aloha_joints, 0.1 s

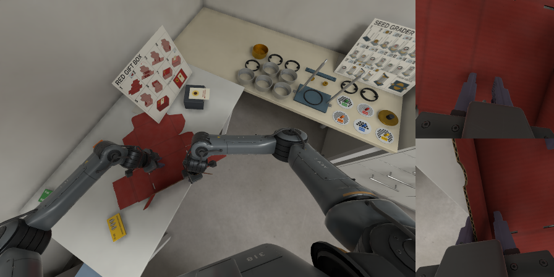R joints 49 17 -82 96 -72 -33 56, 339 35 39, -2 24 -97, 99 16 2, 30. L joints 49 42 -74 93 -64 -21 49, 447 160 36, 6 -26 -96, -98 -20 0, 28. Torso joints 481. Base. Camera 213 -17 808, 35 -11 -93, -30 -95 0
[0.853, 0.728, -1.286, 1.625, -1.118, -0.360, 0.855, 0.30, 0.852, 0.301, -1.431, 1.667, -1.257, -0.581, 0.972, 0.32, 0.481, 0.000, 0.000, 0.000]

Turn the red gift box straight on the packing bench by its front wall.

[0.826, 0.743, -1.244, 1.640, -1.059, -0.379, 0.936, 0.30, 0.848, 0.293, -1.433, 1.641, -1.252, -0.566, 0.952, 0.32, 0.481, 0.000, 0.000, 0.000]
